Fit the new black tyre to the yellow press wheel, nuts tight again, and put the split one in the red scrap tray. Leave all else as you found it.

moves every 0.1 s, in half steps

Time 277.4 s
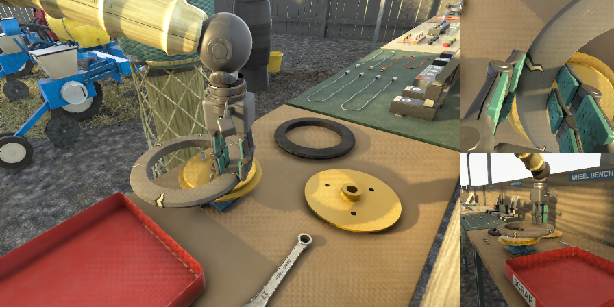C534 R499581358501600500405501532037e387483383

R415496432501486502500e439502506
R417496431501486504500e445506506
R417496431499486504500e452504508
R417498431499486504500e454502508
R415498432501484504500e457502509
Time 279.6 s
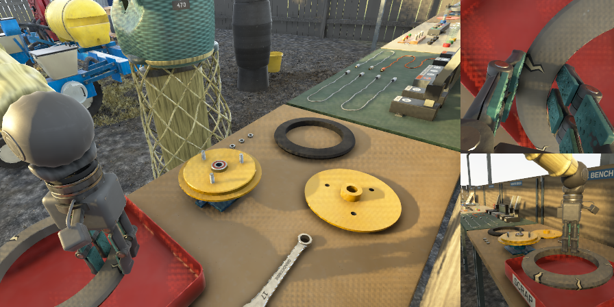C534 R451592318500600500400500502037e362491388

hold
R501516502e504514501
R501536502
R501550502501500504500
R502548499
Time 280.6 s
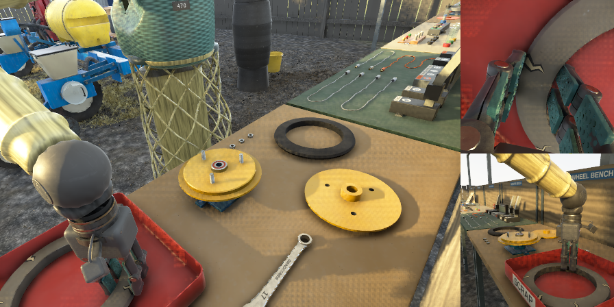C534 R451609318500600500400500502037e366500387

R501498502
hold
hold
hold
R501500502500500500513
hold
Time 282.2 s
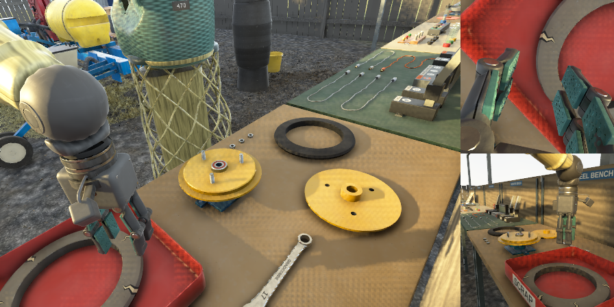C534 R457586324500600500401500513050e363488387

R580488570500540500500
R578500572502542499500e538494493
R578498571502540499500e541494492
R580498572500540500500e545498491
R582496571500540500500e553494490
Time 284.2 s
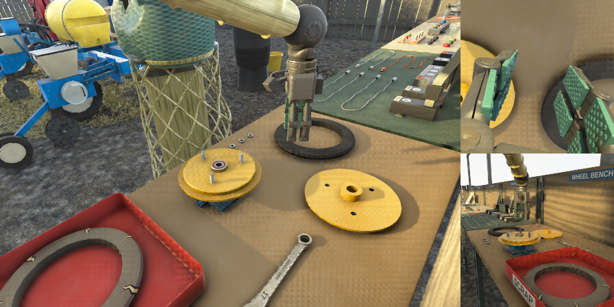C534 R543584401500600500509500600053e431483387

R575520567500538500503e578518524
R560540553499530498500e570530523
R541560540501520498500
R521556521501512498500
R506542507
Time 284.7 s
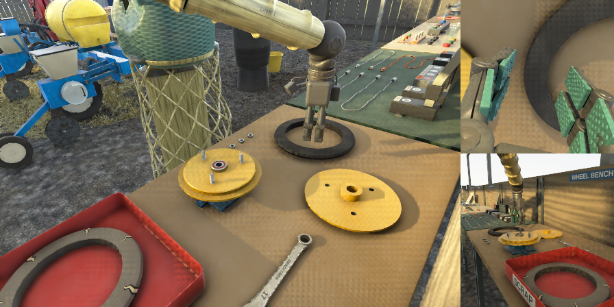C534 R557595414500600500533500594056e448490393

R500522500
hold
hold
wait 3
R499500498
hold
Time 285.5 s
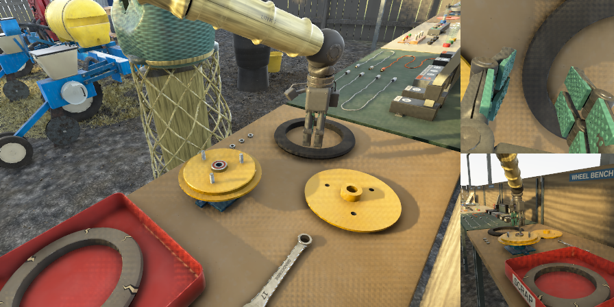C534 R557598414500600500533500594056e448492393

R499500498
hold
hold
R499524504e502520501
R498550507e507534504
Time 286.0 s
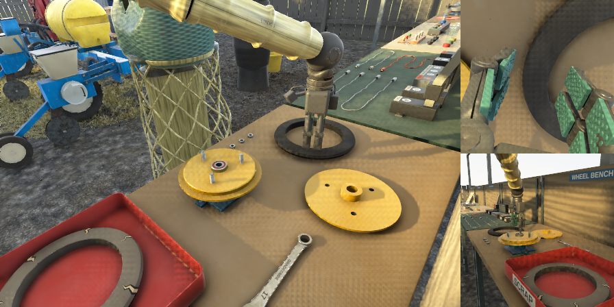C534 R556602414500600500533500594056e448493393

R497556505e510534505
R499544502e507530504
R499524502
hold
hold
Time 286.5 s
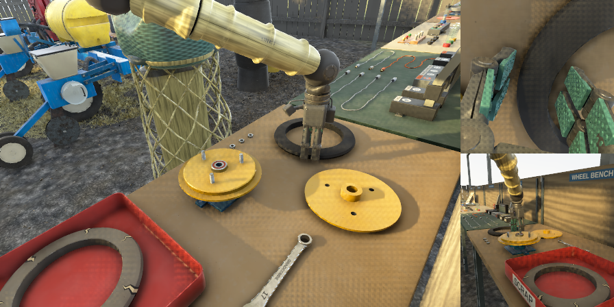C534 R556609414500600500533500594056e450499394

R500500500500500500460
R500500500500500500460
R500500500500500500460
R500500500500500500460
hold
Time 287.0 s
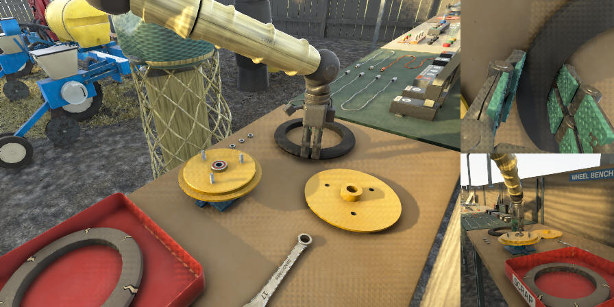C534 R556609414500600500533500594036e450499394

hold
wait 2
R500474500
R500446500e494468495
R500414500
R495398497502496499500e478444490
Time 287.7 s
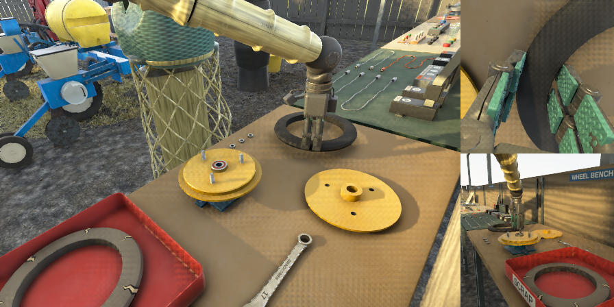C534 R556600414500600499533501594036e448492393

R482398482502482499500e464448486
R466414464504464501500e446458481
R445444443504446501500e428474476
R433468430504436499500e419488474
R427488424502432499500e415500475
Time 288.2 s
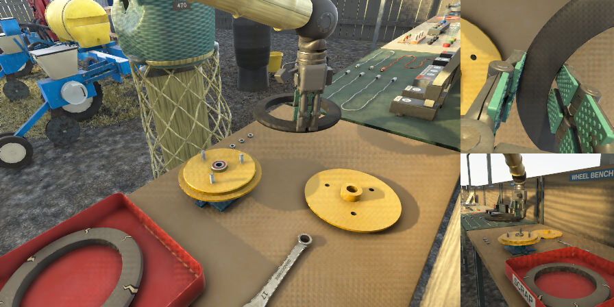C534 R545581403500600499494501600036e433482388

R427496424502430499500e416502479
R425500424502428501500e420506483
R425498424502428501500e423504486
R427498424504430501500e426502489
R427502426504432501500e431506492
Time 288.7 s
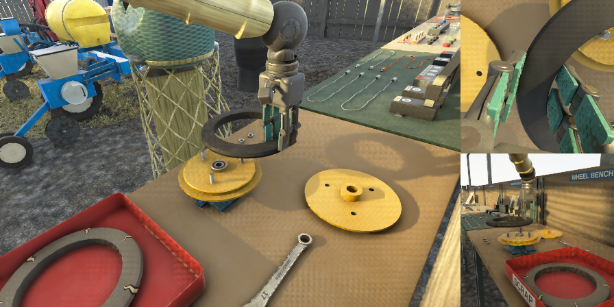C534 R526581383501600499431501572036e412482384

R437516437502442501500e444514494
R452530452501456502500e463522496
R473538473501476502500e487524498
R491534490501492504500e502520499
R500516500
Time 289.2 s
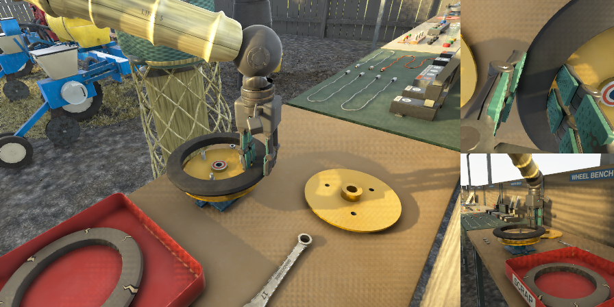C534 R515588371501600499410502544036e402487383

R499506502
R500496500501500502500
hold
R501498502503500503500
R501504502
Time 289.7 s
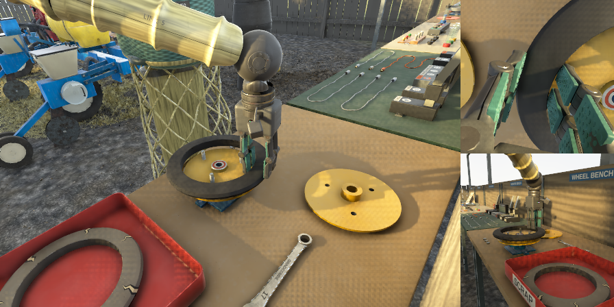C534 R515590371501600500410501544036e403488383

R501510504
R499512502
R498510501501500504500
R500510500
R501512502
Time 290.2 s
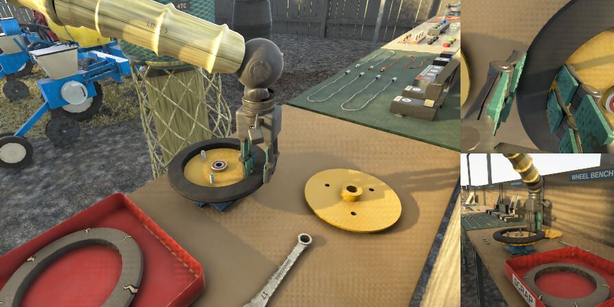C534 R515593372500600500410500543036e404489383

R501506502
hold
hold
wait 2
R501498504
hold
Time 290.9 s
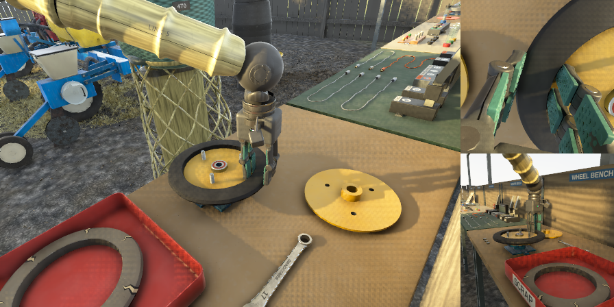C534 R515594372500600500410500543036e404490383

hold
hold
R500502500500500500516
hold
hold
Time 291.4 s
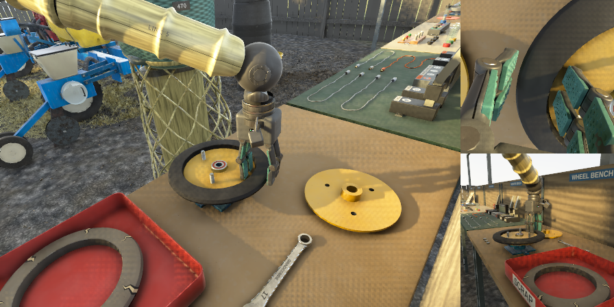C534 R515595372501600500410501543052e404490383

R501498502
R501494502
R501474502e496496499
R504454499500502500500
R522452497500510500500
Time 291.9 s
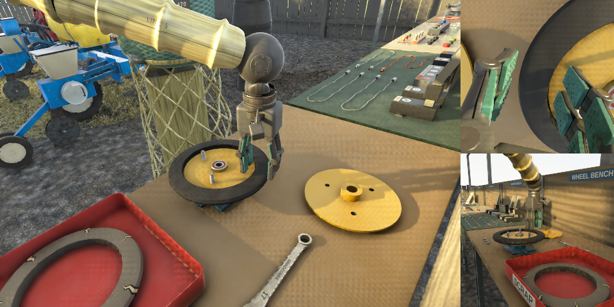C534 R515589372500600500410500544052e403488383

R547462496500522500500
R575478494500534500500e569496506
R594492494500540500500e591512510
R600500493500544500500e596518515
R600500491498546501500e600514520
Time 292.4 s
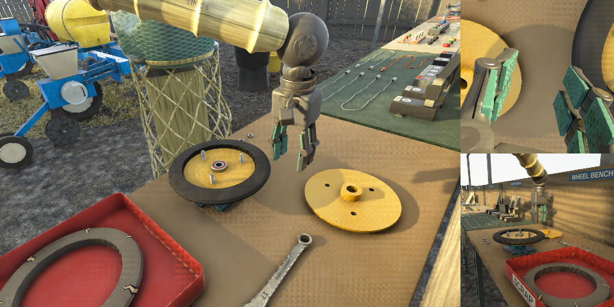C534 R532584371500600501425500566052e422488385

R600500491498546501500e599516524
R603500494498544499500e600518528
R600512493498544499500e600524534
R594526493498542499500e600532539
R571546493499532498500e582540536
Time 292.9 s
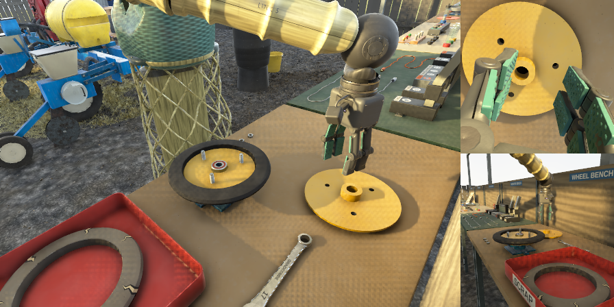C534 R562587368500600501462499593052e450494394

R545560497498520499500e557544529
R520558498498510499500e532540517
R506542498e511532507
R499522498e502516501
hold
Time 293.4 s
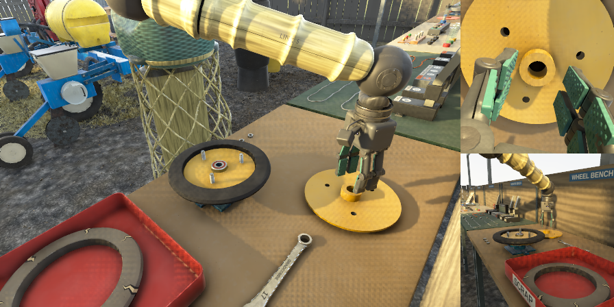C534 R568599367500600500471500596052e458503398

hold
hold
hold
hold
R498498499
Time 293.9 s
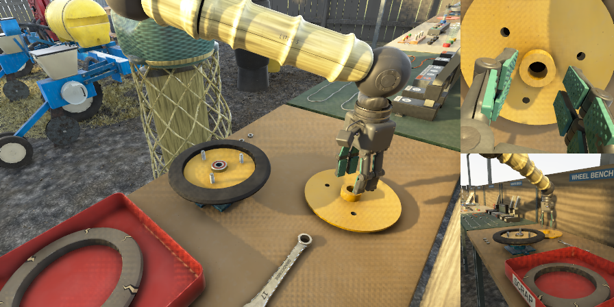C534 R568599367500600500471500596052e458503398

hold
hold
hold
R500522500
R501542502500502500500
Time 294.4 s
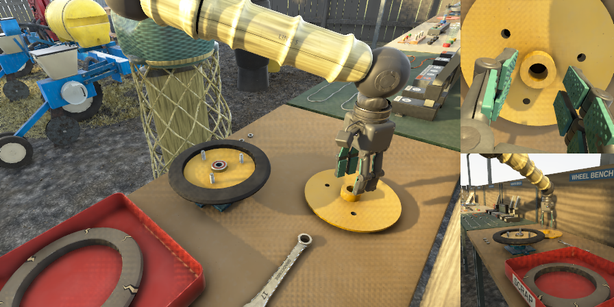C534 R568600367500600500471500596052e458503398

R501546502
R500534500
R500518500
R500504500
hold
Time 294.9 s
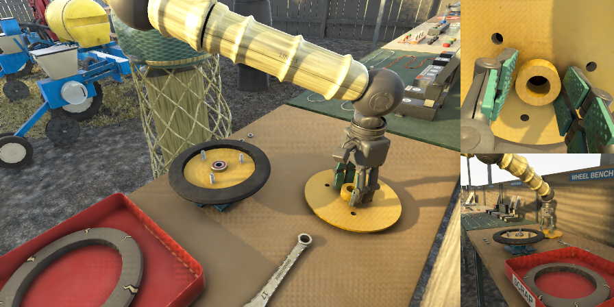C534 R568608367500600500472500596052e460508400

R501500502500500500460
R500498500500500500460
R500498500500500500460
R500498500500500500490
R500498500500500500490
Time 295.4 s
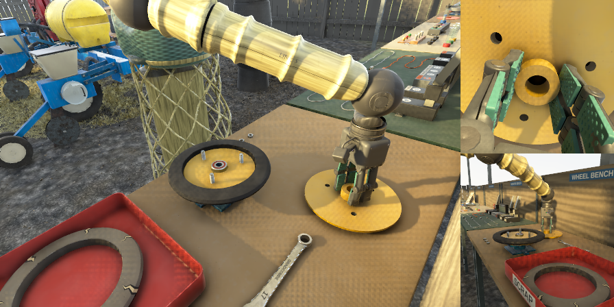C534 R568608367500600500472500596041e460508400

R500498500500500500490
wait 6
R502498501
hold
hold
hold
R501472502e490486495
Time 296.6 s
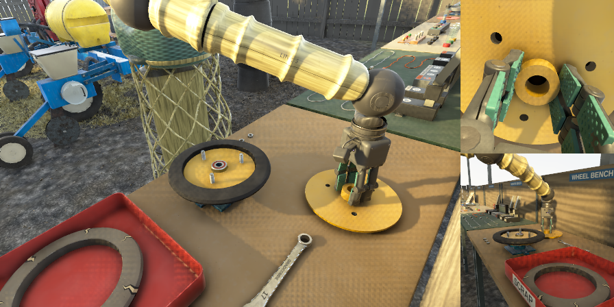C534 R568608367500600500472500596041e460508400

R501442502e488468489
R500412500e485450486
R496396501e483440484
R490392501e471436481
R476400505e462436478
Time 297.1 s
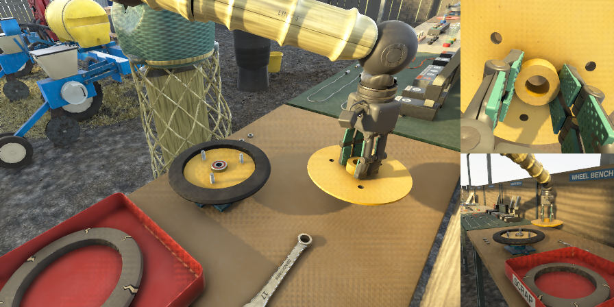C534 R567586367500600500472500596041e455495396

R445428510e434442470
R419450516e412450464
R401478519e397466464
R396492521e398476468
R396498521e400476474
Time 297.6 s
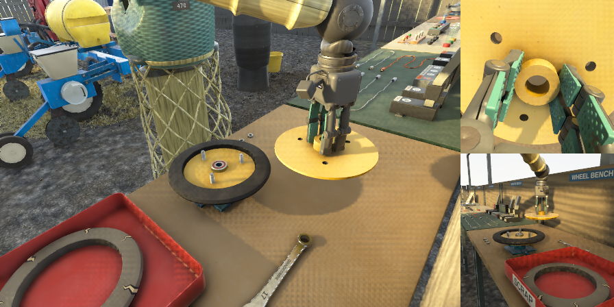C534 R546576372501600499472501596041e432483387

R396498523e404480479
R394496524e403482483
R394498522e402482488
R394498522e403484492
R396498523e405488495
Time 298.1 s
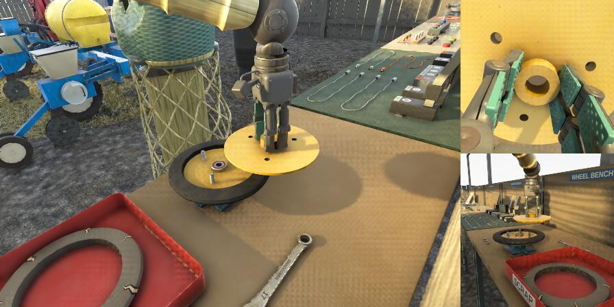C534 R519576377501600499472501596041e405478384

R396498523e404488500
R398498522e405492504
R406504520e412500506
R422514517
R453526512
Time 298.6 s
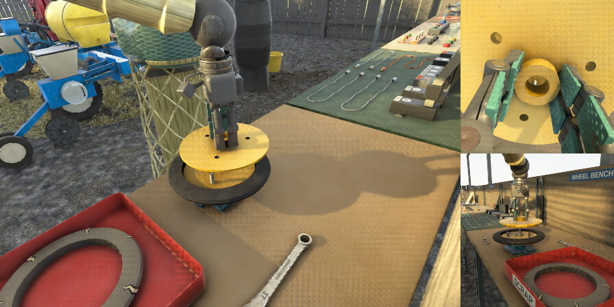C534 R494577383501600500472501596041e381476385

R481530506
R496520501
R498504501
hold
R499496502
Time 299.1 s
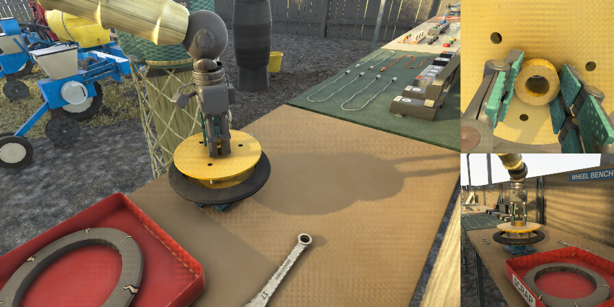C534 R491582383500600500472500596041e379478385

hold
hold
R502498501
R502498501
hold
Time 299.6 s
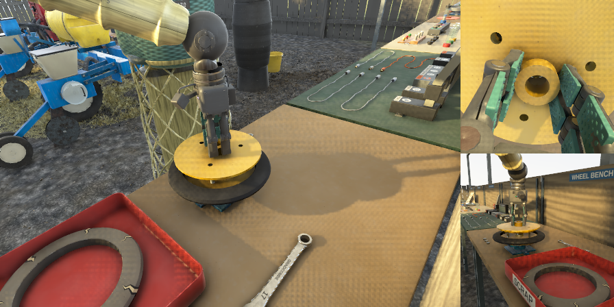C534 R491582384500600500472500596041e380478384

hold
R501504502500498500500
R500514500
R500518500e506518498
R500516500
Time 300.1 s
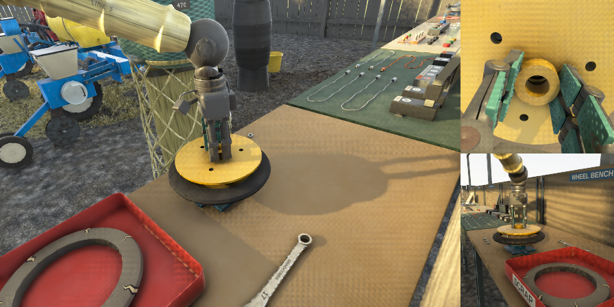C534 R491586383500600500471500596041e380480384

R501516502
R501518502
R501518502
R501514502
R501508502
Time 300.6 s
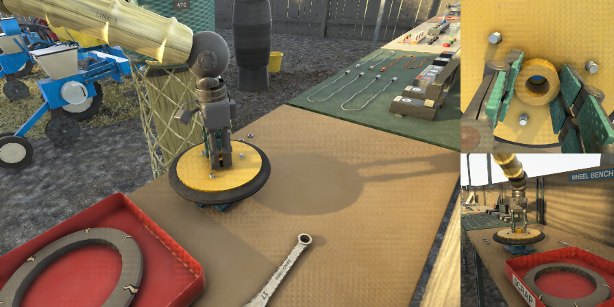C534 R491590383500600500471500596041e382482384

hold
hold
R501502502500500500513
R501496502
R501472504e494490502
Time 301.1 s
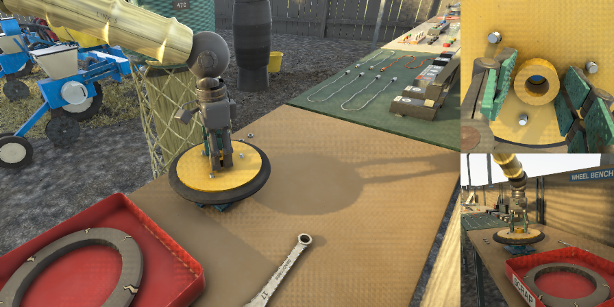C534 R491590384500600500471500596054e382482384

R505452511500498500496e492480502
R514456540500492500500e504480501
R525474568501486502491e527486498
R534490590501480502500e539488497
R537498602500478500495e547494496
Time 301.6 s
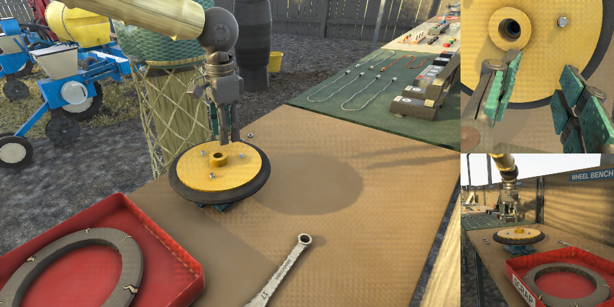C534 R497582399500600500460500592041e386478384

R536500606500478500500e558498497
R536500604502478499495e562500498
R539500603502478499500e569502500
R540502605500476500495e573502501
R539504607500476500500e578506503
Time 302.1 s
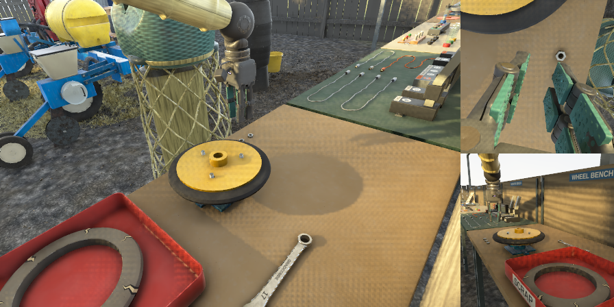C534 R507582428500600499441501581029e403478383

R538508604502478499497e581510507
R533532595502480499500e582526509
R528558579500484500500e576544508
R518578553500488500500e559554507
R509584529e540558507
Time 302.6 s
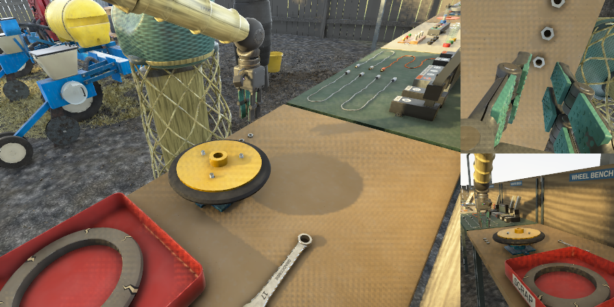C534 R514594448500600499430500571026e424486386

R503568510502498499500
R499550502
R500522500
R500508500
hold
hold
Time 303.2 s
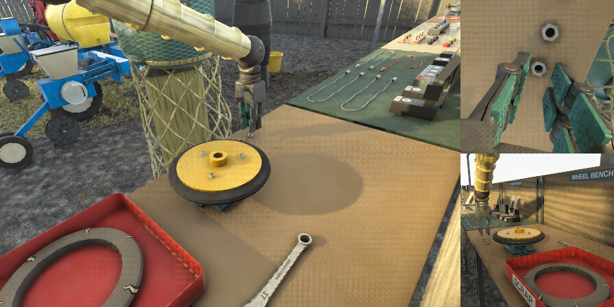C534 R515605449500600500429500571026e428493386

hold
hold
R500498500
R498498499
hold
R500500500
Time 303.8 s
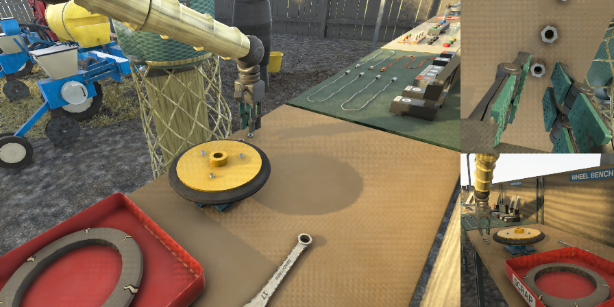C534 R514605449500600500429500571026e427493386

hold
hold
R500516500e498520501
R500532500
R498536501
